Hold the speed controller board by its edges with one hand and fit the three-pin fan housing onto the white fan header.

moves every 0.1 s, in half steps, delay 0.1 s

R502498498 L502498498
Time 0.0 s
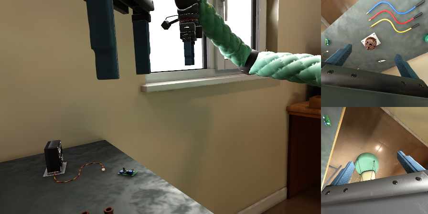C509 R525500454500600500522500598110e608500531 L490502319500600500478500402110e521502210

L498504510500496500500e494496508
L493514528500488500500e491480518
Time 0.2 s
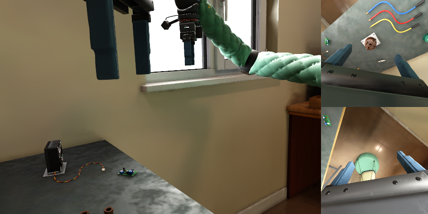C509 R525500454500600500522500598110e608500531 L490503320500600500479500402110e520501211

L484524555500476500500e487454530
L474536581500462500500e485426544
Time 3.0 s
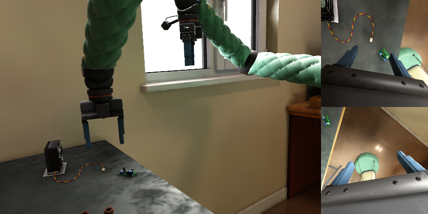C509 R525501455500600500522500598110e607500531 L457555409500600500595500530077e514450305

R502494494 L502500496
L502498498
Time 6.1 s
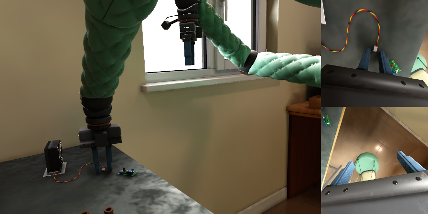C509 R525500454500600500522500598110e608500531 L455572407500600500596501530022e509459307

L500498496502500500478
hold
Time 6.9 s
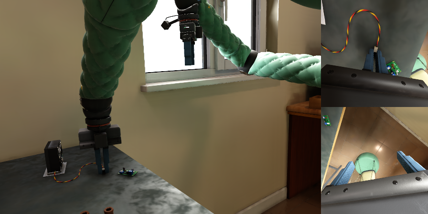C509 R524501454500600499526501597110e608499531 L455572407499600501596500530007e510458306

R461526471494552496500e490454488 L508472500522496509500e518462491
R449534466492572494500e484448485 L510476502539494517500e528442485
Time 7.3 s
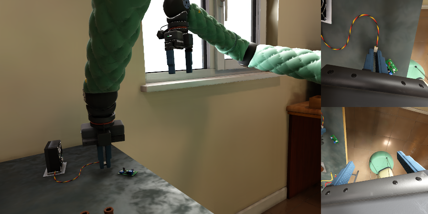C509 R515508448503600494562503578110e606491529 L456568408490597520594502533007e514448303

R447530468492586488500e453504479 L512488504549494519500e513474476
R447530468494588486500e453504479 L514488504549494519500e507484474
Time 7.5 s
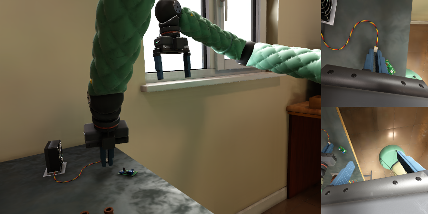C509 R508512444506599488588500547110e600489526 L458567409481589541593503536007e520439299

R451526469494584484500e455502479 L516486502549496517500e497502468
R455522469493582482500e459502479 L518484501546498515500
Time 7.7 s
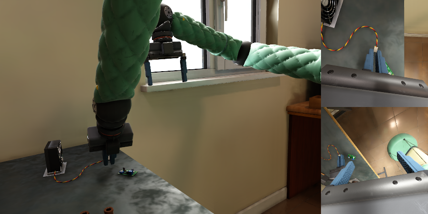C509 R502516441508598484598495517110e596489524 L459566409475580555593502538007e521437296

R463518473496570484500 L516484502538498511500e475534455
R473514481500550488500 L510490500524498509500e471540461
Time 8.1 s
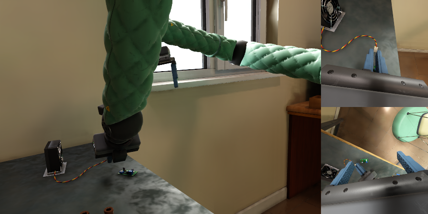C509 R496519437510597479596485478110e592488521 L461564409469565569592501540007e519439289

R469516479497562482500 L508492498514498506500e473542467
R461520475499576476476 L508492498512498506500
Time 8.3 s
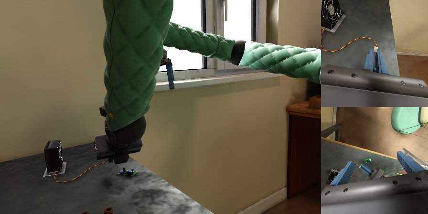C509 R492522435512596475586477453106e589488519 L462563409467560573591501541007e517443283

R455522469499582472500 L506492498
R457524471499584468488
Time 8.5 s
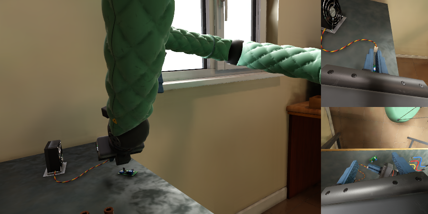C509 R488524432513595472570471435086e587487518 L463563409466557574591501541007e516443282

R459524473501580468500e457498469
R459526473503582466488e457494467
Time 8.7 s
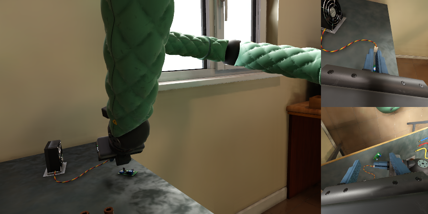C509 R483527430515593467543464417074e583488515 L463563409466557575591501541007e516444282

R461522471503580464500e457498467 L502496498
R461524471503580462488e453504465
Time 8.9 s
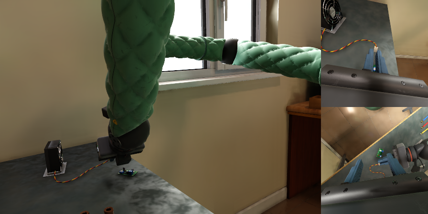C509 R479530427517591463511461409062e579486512 L463562409466557575591501541007e516444282

R461528471505576462500e457502465
R461530471505578460488
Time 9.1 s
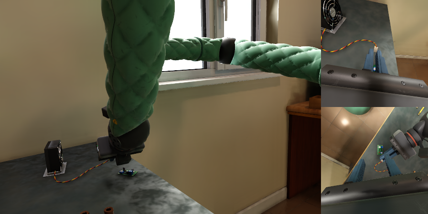C509 R474533424519589459478463410050e575486509 L463562409466557575591501541007e516444282

R463532471507576458500
R465536471507574456488
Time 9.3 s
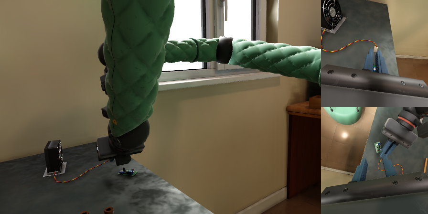C509 R470537421520587455448471420038e572485506 L463563409466557575591501541007e516444282

R467540471507572454500
R471546471507562460500
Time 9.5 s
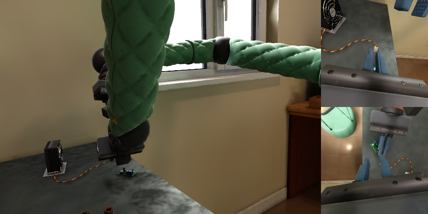C509 R466541418522584451424484437026e568485503 L463562409466557575591501541007e517444282

R477554473505540474500e459520465
R485552476502518488500
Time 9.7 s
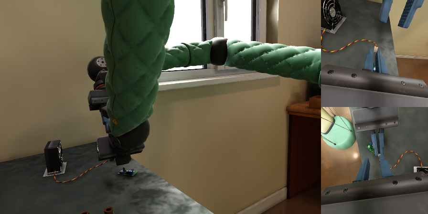C509 R462549414524582448410498456026e563487498 L463562409466557575591501541007e517443282

R496538484
R502524490500502500500
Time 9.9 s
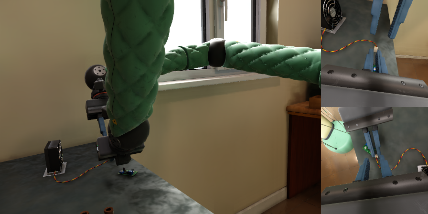C509 R461553413524582447409500459026e562487498 L463562409466557575591501541007e517443282

R502508496
hold
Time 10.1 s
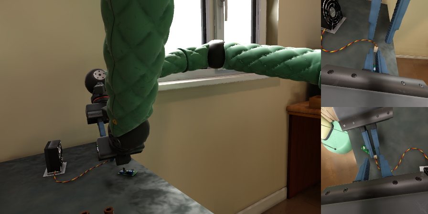C509 R461555412524582447409500459026e561489497 L463562409466557575591501541007e517443282

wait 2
R502498498
R504496496
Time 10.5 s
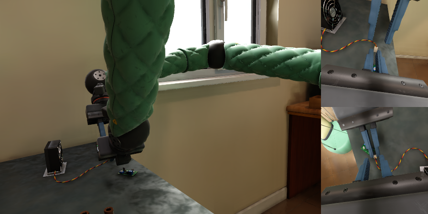C509 R461555412524582447409500459026e561489497 L463562409466557575591501541007e517443282

R504494496
hold
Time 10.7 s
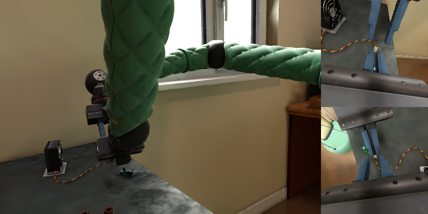C509 R461555412524582447409500459026e561489497 L463563409466557575591501541007e517443282

hold
R502498498502500500492
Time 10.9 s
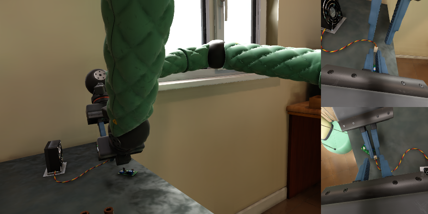C509 R462555412524582447409500459026e561489497 L463562409466557575591501541007e517443282

R502504496
R502510494500500500500
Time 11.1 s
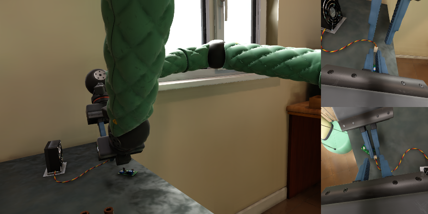C509 R462555412524582448409500459022e561489497 L463562409466557575591501541007e517443282

R502516494
R502516496
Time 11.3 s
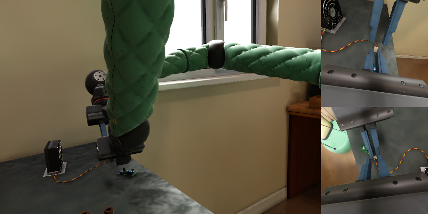C509 R462557412524582448409500459018e561490497 L463562409466557575591501541007e517443282

R502512496500498500500
R502506496
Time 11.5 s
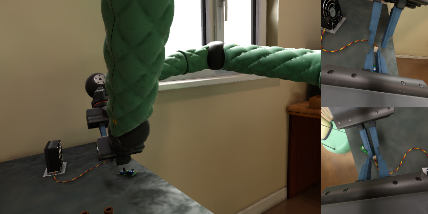C509 R462559411524582448409500459018e560491497 L463563409466557575591501541007e517443282

hold
hold
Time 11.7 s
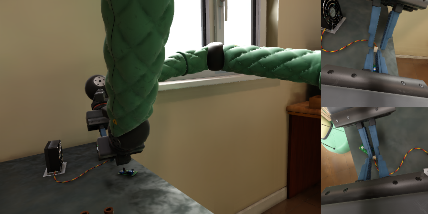C509 R462560411524582448409500458018e560491497 L463563409466557575591501541007e517443282

hold
R502500498
R502504496
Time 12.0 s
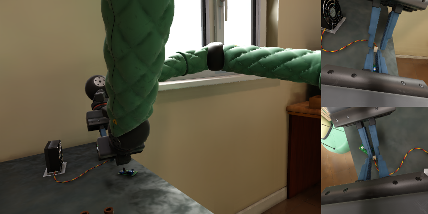C509 R462560411524582448409500458018e560491497 L463562409466557575591501541007e517443282

hold
R502500496
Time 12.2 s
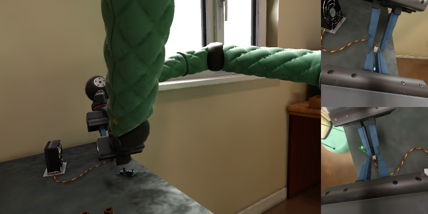C509 R462561411524582448409500458018e560492497 L463562409466557575591501541007e517443282

R502498498498500500482
hold
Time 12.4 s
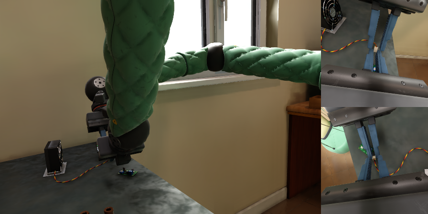C509 R462561411524582448409500458018e560492497 L463562409466557575591501541007e517443282

hold
hold
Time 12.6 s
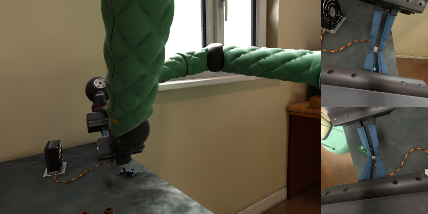C509 R462561411524581447409500458007e560492497 L463562409466557575591501541007e517443282

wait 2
L502496498500500500515
hold
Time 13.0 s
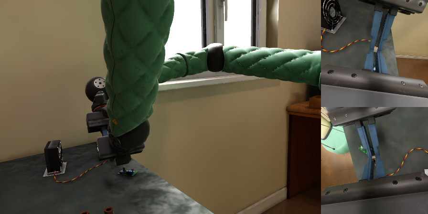C509 R462561411524581447409500458007e560492497 L463562409466557575591501541007e517443282

hold
hold
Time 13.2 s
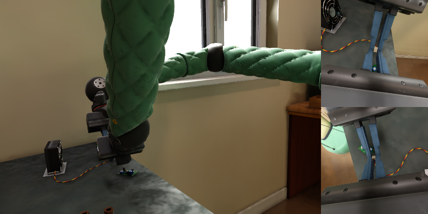C509 R462561411524581447409500458007e560492497 L463562409466557575591501541022e517443282

hold
hold
R504492500504502500500 L504492492
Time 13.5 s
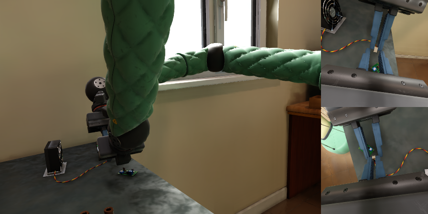C509 R462561411524581447409500458007e560492497 L463562409466557575591501541022e517443282

R508484504506506500500 L509484478
R516480504512512498500 L515476466500510500508
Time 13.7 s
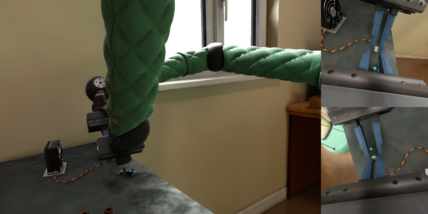C509 R462560411524582448409501459007e560492497 L463562408466557574591501541022e517443281

R526480499522520495500 L517474459498526498500
R532484493528526495500 L515478454496538498524
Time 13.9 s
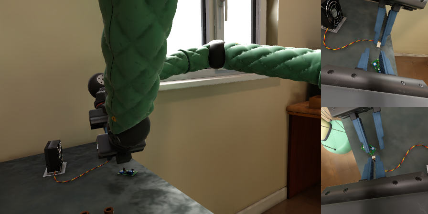C509 R464558412522584451407504465007e562489498 L465559405470558576593501536030e517443275

R532490493528528497500 L509488462496542498500e454656361
R530494495526528497500 L507494474498544498500e454682383
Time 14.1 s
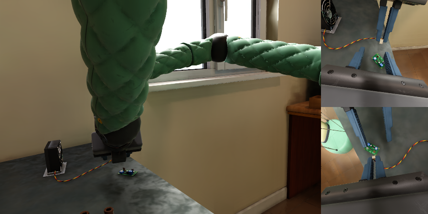C509 R468557411518589458403508475007e564483498 L466557400482559579598501522050e515452260

R530494495524526497500e499450478 L507500480500544498520e461680413
R534494491528532499500e499440472 L510504484502550498500e466670447
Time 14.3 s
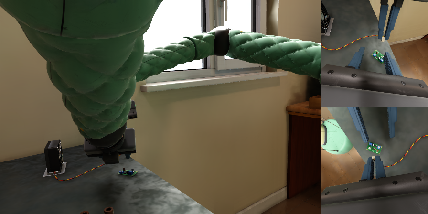C509 R471557411514593467401512489007e567473497 L467558397499560580600500501070e509477243

R540494487532538501500e499434464 L514510492506558500500e469656483
R540500485532540503500e497432456 L518518501508554498500e470646509
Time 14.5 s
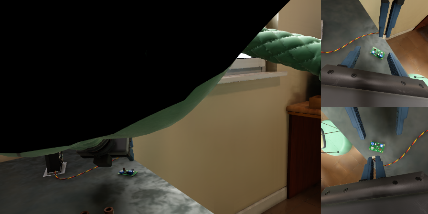C509 R474557410511596473401512501007e567469496 L468558396511560579599500487070e508484241

R535504481532542505500e490432444 L520524513508544498500e473632527
R527506479528538505500 L517524519506528498500e479602533
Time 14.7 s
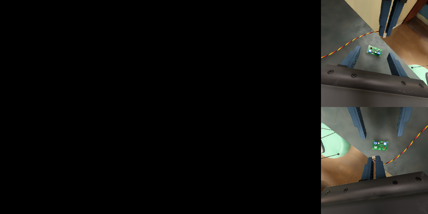C509 R478557408506599484402509517007e569460492 L470561397527557577595500468070e505498240

R517510479522530505500 L511518518e487564526
R508508484516524506500 L508508514e491536522
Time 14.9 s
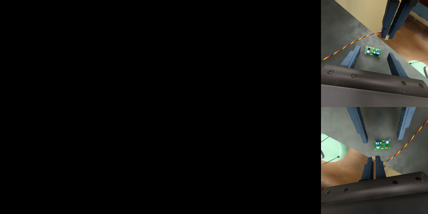C509 R481559405502600495406503534007e568450483 L471564399534556576592500460070e503510243

R504506488508514504500
R502502494504506502500 L502498502500500502500
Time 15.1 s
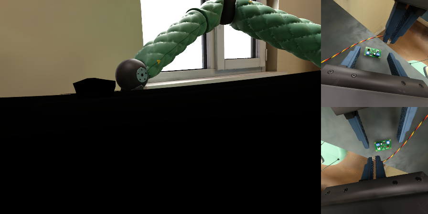C509 R481560404500600498408501539007e567448480 L471564399534556576592500460070e503511243

hold
hold
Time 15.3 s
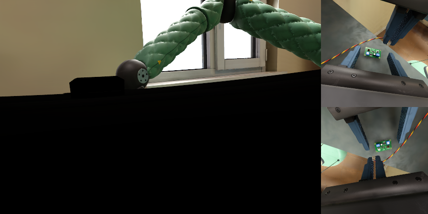C509 R481560403500600499408500540007e566447479 L471565400533556576591500459070e503511243

L502496502
R502498500
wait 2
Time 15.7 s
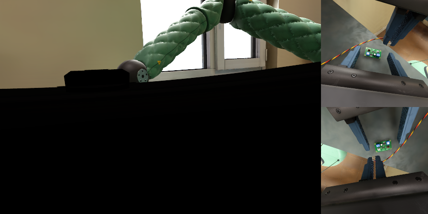C509 R481560403500600499408500540007e566447479 L471564400533556576592500460070e503511244

R502498502 L502498502
hold
hold
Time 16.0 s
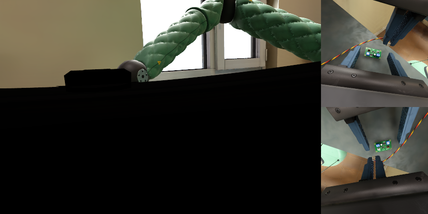C509 R481561403500600499408500540007e566447479 L471565400533556576591500460070e503511244

R502498502 L502498502500500500492
R496502502 L504504504
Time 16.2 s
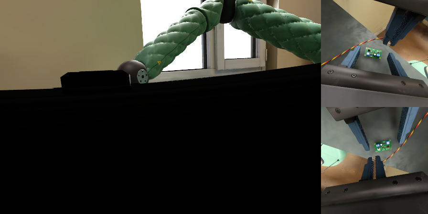C509 R481561403500600499408500540007e566447479 L471565400533556576592500460070e503511244

R488510504 L504512506
R484516504 L504520506
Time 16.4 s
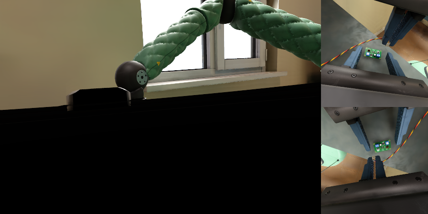C509 R480561404500600499408500540007e566448479 L472566400533556576591500460062e503511244

R484518502 L502522506
R492514502500500502500 L502516504
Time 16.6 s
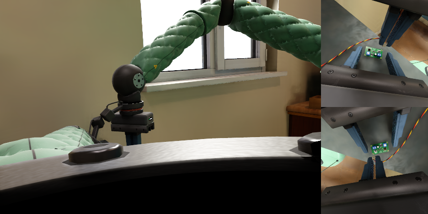C509 R477564404500600499408501540007e564450478 L472569401533556576591500460062e502514245

R498508502 L504508500
R502502500
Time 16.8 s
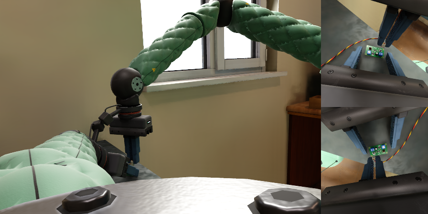C509 R477566404500600499408500540007e563451478 L472570401533556576591500460062e502514245

L504498500
hold
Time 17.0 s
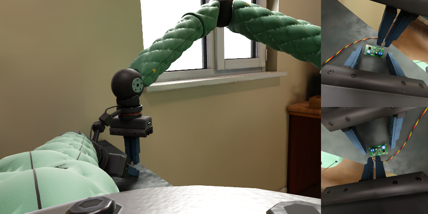C509 R477566404500600499408500540007e563451478 L472570401533556576591500460062e502514245

L502498502500500500460
L500498500500500500460
L502498500500500500460
